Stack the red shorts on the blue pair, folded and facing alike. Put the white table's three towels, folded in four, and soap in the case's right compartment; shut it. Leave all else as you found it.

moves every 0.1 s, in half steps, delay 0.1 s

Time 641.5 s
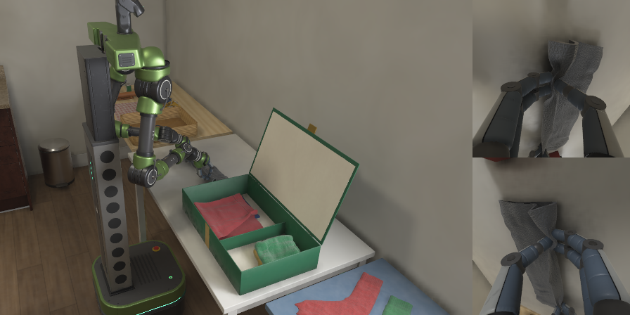C528 R474786733529594519419534452000t500493643i512509645m488509645e410729636 L443786781528594519577466554003t500512644i512493645m488493644e329724758

R488502492493500510500t500483503i500513502m500514502 L490502493493500510500t500512502i500487502m500486502
R486502492493500510500t500493501i500506501m500506501 L486502492493500510500t500505501i500494501m500494501
R483502490493502510500t500499500i500501500 L483502490493500510500i500499500
R479502488493500510500i500499500m500499500 L478502486493500510500t500499500m500501500
R476500485495500511500 L476500485493500510500
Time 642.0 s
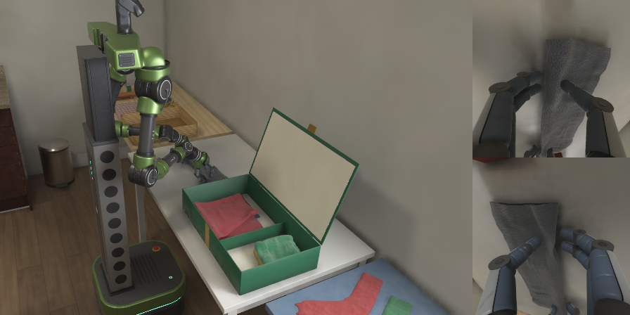C528 R472786731523596514417527451029t500476645i512522647m488522647e410729637 L441786779522596515579473555028t500523645i512478647m488478647e330724757

R474498484495500511500t500501500 L474498484493500510500
R474496484493500510500 L476496485493500510500
R476494485493500510500 L476494485493500510500
R480490486493500510500 L480490486495500511500
R486492492 L485490489
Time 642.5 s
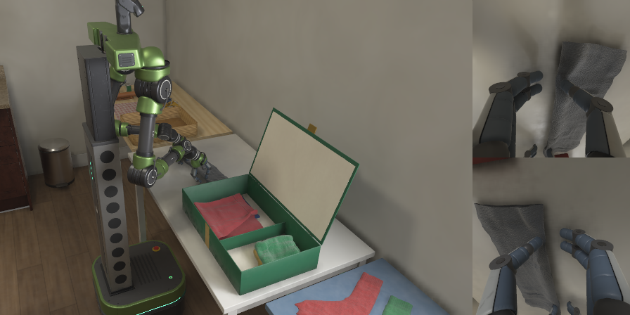C528 R467786728516598510415518450027t500478645i512521647m488521647e410728635 L436786776515598510581482556027t500522645i512479646m488479647e328723758

R492494494497500505500 L492494494497500505500
hold
hold
hold
R500500500
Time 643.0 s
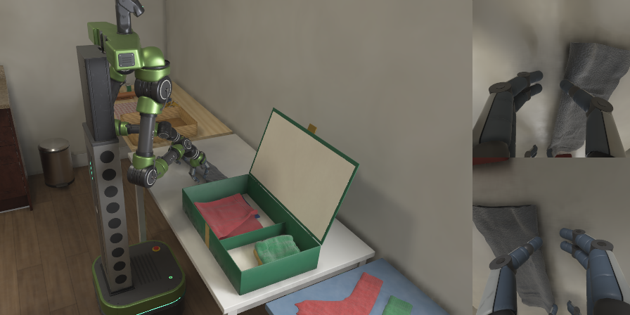C528 R465785727512599508415514450027t500478645i512521647m488521647e409728635 L434785775511599508581486557027t500522645i512479646m488479647e328723758

hold
hold
R502502501 L501500503
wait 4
R500494500 L498496499
R500484500e500484500 L498484499e499484502
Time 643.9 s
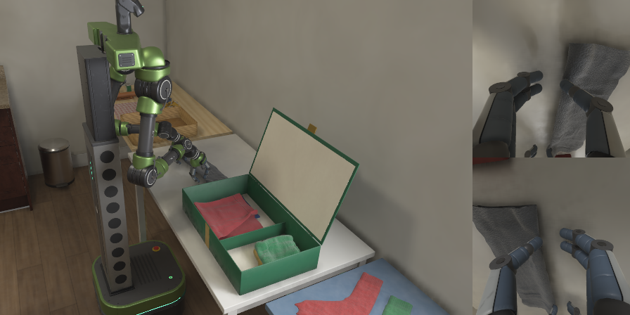C528 R465785727512599508415514450027t500478645i512521647m488521647e410728635 L434785775511599508581486557027t500522645i512479646m488479647e328723758

R500466500e500466500 L498466499e499466502
R498448499e500450500 L501448498e499450502
R498434499e501444498 L500434500e499444502
R498434499e501444498 L500434500e499444502
R500438500e500446500 L500438500e498444499
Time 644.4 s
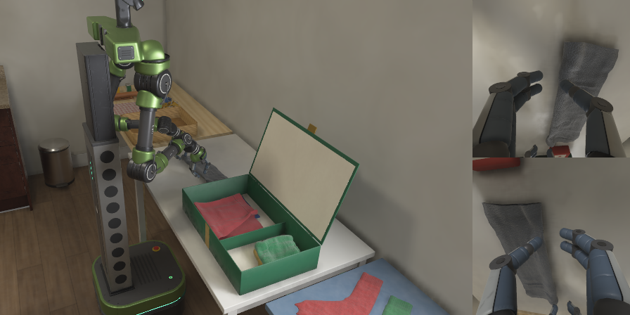C528 R465776727512599508415514450027t500478645i512521647m488521647e410722635 L434776775511599508581486557027t500522645i512479646m488479647e328716758

R501446498e500446500 L498446499e499446502
R500448500e500446500 L498448499e499446502
R500450500e500446500 L498450499e499446502
R498458499e502446501 L500458500e502446501
Re500462500 Le502462501
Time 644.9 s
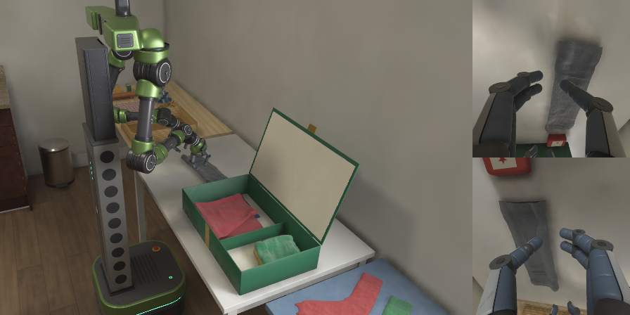C528 R465765727512599508415514450027t500478645i512521647m488521647e410710635 L434765775511599508581486557027t500522645i512479646m488479647e328705758

hold
hold
hold
R500498504500508500500t500496500i500503500m500503500 L501492507500498500500
R500498509499516502500t500488500i500512500m500512500 L502486514500496500500
R500498513501522503500t500487500i500513500m500513500 L503480521497496501500
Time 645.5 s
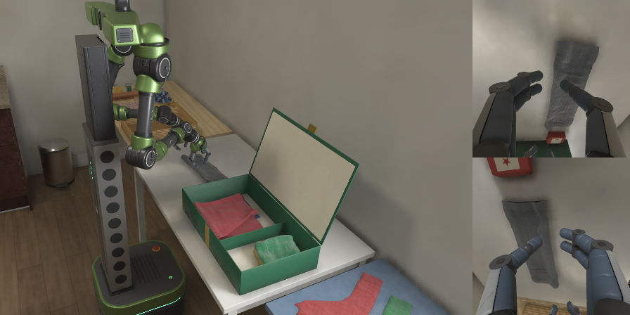C528 R465763727512599508415514450027t500478645i512521647m488521647e410706635 L434763775511599508581486557027t500522645i512479646m488479647e328700757

R501498516501524503500t500490500 L504478524497494501500
R501500518501524503500 L505478527
R501500518501526503500 L506478529499494502500
R500500520500528504500i500501500 L506476529499494502500
R501500518500530504500 L507474532499492502500
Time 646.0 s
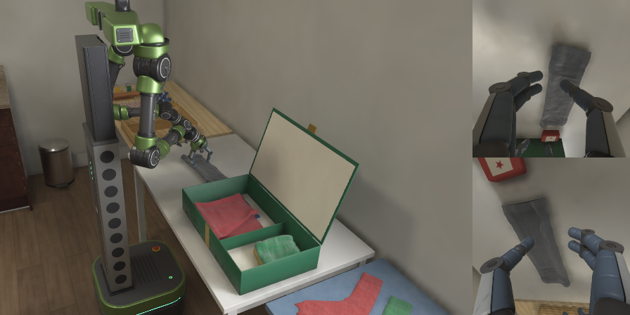C528 R465763731511599507407513465053t500464645i512534647m488534647e413707640 L435759780510599507579487560027t500522645i512479646m488479647e330701753

R501500522502530505500 L507474532497492503500
R503500523502532505500 L508474535497492503500
R504502526502534505500 L509472537497494503500
R504502526500536504500 L509470537499492502500
R503502528500538504500 L510468540499492502500
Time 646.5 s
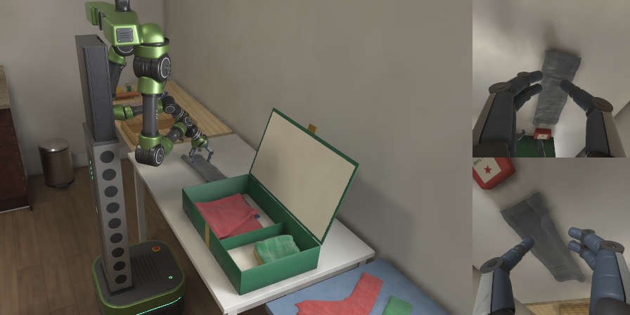C528 R466763735509599505402510484053t500464645i512535647m488535647e417709648 L437754787509599506576490564027t500522645i512479646m488479647e336703750

R502502529502538505500 L512468541497492503500
R504502530502540505500 L513466543497490503500
R504504530500542504500 L513466543497490503500
R506506531499542506500 L514464546498490504500
R505508533499542506500 L516464547498488504500
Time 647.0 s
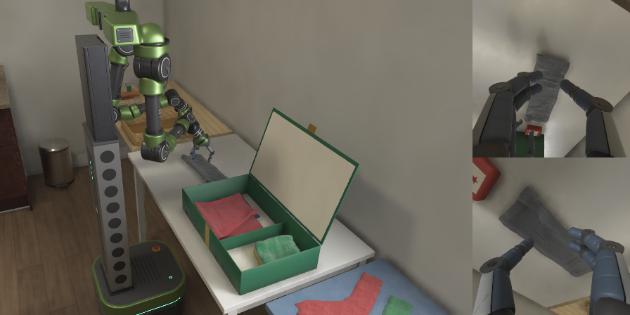C528 R466764741507600504401506515053t500464645i512535647m488535647e420710660 L440747796506600504572493569027t500522645i512479646m488479647e345706749

R506510534499542506500 L516462547498488504500
R506512534498542504500 L518462548497488503500
R506514534498542504500 L519462546496488505500
R506514534498540504500 L517464545497488505500
R506516534500540504500 L517466541498488504500
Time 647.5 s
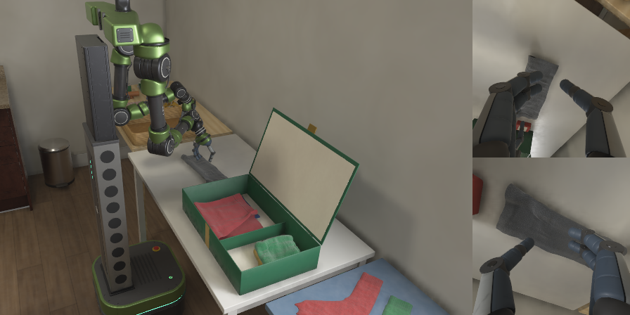C528 R468767748504600501410503544053t500464645i512535647m488535647e425709673 L443739806504600502566496575027t500522645i512479646m488479647e357709752

R505518533500538504500 L516470538498490504500
R504520530500536504500 L515472533498490504500
R502522529498534504500 L513476530498490504500
R499526530499532502500 L512478526499492502500
R497532531499532502500 L513482524500494500500
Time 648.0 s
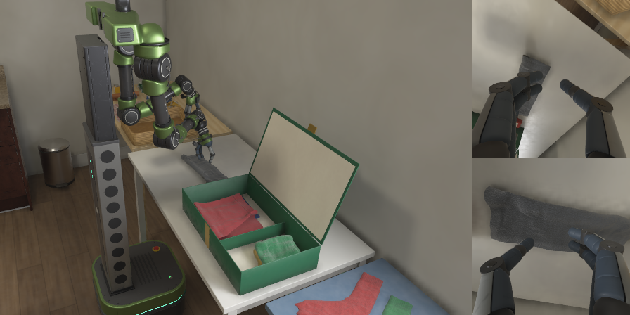C528 R469771755501600500425501566053t500464645i512535647m488535647e429707686 L447733814501600500560499580027t500522645i512479646m488479647e368710758

R495538531502530501500 L512484521500494500500
R494542528502528501500 L510486518
R494544522502524501500 L506488511500496500500
R496544518500518500500 L504492506
R498542510500514500500 L501494503
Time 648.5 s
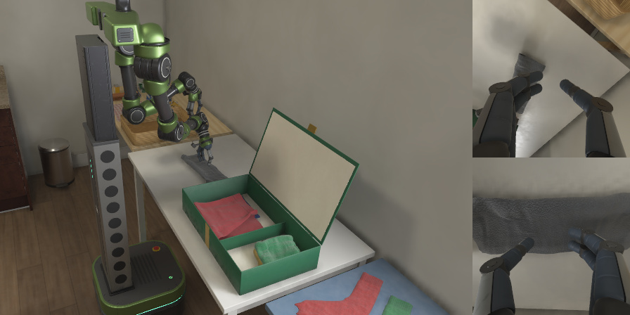C528 R468779762500600500441500581053t500464645i512535647m488535647e432703696 L449730819500600500557500582027t500522645i512479646m488479647e373710761

R497540505 L502496501
R499528502
hold
hold
R499500497500502500500
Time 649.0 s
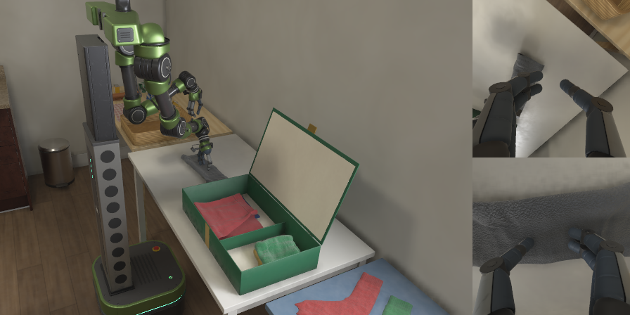C528 R468786764500600499446501584053t500464645i512535647m488535647e434700702 L450730820500600500556500583027t500522645i512479646m488479647e374710762

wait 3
R499498497
hold
L498498495
hold
hold
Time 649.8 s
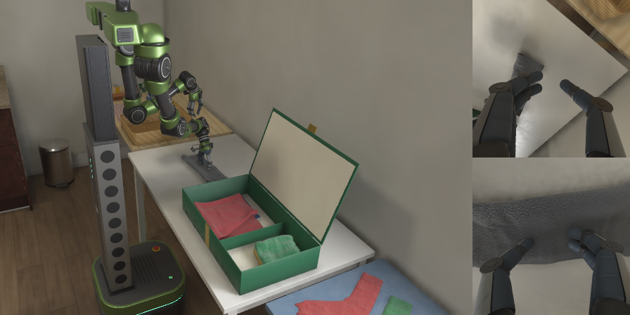C528 R468786764500600499447501585053t500464645i512535647m488535647e434700702 L450730820500600500557500583027t500522645i512479646m488479647e374710762

hold
hold
R499502497
R499504497
R499506497
R499506497
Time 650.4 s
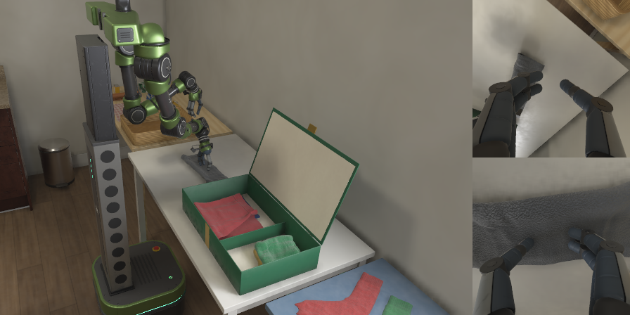C528 R468787764500600499447501585053t500464645i512535647m488535647e434700702 L450730820500600500557500583027t500522645i512479646m488479647e374710762

R499506497
R499506497
hold
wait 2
Rt500505500i500495500m500495500
R499502497
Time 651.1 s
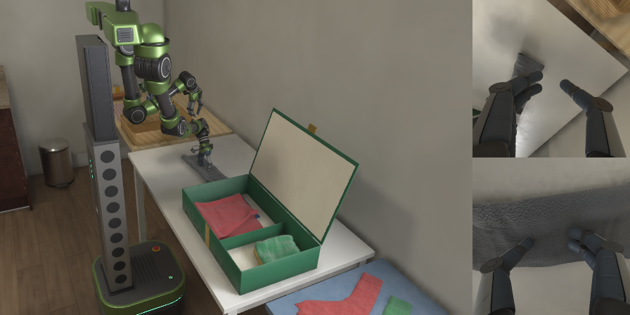C528 R468788764500600499447501585053t500464645i512535647m488535647e434699703 L449730820500600500557500583027t500522645i512479646m488479647e374710762

R499504497t500505500i500495500m500495500
Rt500505500i500495500m500495500
R499504497t500505500i500495500m500495500
Rt500505500i500495500m500495500
Rt500505500i500495500m500495500 L499498497
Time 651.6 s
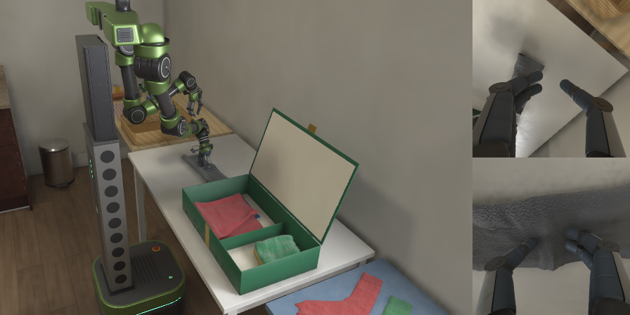C528 R468788764500600500447500585041t500471646i512529647m488529647e434699703 L449730820500600500557500583027t500522645i512479646m488479647e374710762

R500504496t500505500i500495500m500495500
Rt500505500i500495500m500495500
Rt500505500i500495500m500495500
Rt500505500i500495500m500495500
Rt500505500i500495500m500495500
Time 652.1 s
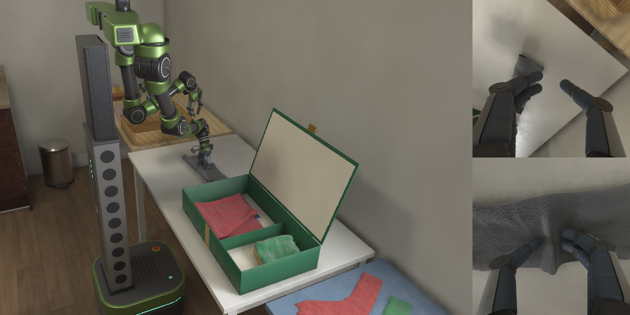C528 R468788764500600500447500585029t500477646i512524647m488523647e434699703 L449730820500600500557500583027t500522645i512479646m488479647e374710762

Rt500505500i500495500m500495500
Rt500505500i500495500m500495500
Rt500506500i500495500m500495500
Rt500506500i500495500m500495500
Rt500506500i500495500m500494500
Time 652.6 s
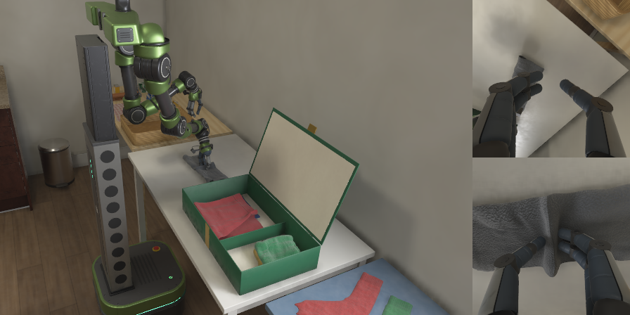C528 R468788764500600500447500585018t500483646i512519647m488518647e434699703 L449730820500600500557500583027t500522645i512479646m488479647e374710762

Rt500506500i500495500m500494500
Rt500507500i500494500m500494500
Rt500502499i500494500m500493499
Ri500494500m500493499
Ri500498499m500492499
Rm500493499
Rt500507497i500494498m500495498
